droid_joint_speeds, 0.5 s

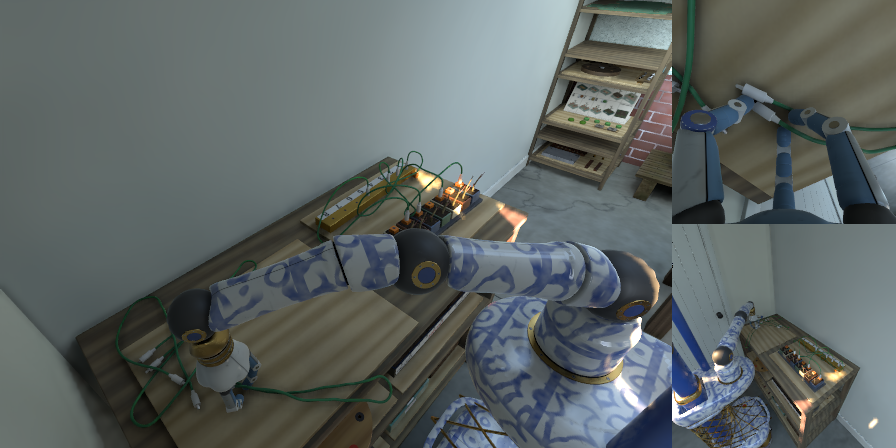R joints -45 71 21 35 -24 79 -147, 481 484 870, 3 -7 -100, -91 -40 0, 35, tips 0 -47 148, 12 8 147, -14 8 147. Torso joints 521. Base. Camera 99 584 1537, 55 -55 -63, -72 -69 -3

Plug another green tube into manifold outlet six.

[0.00, 0.00, 0.00, 0.00, 0.00, 0.00, 0.00, 0.75, 0.000, -0.001, -0.016, 0.000, 0.000, 0.000, 0.000, 0.000, 0.000, 0.000, 0.000, 0.000, 0.000]
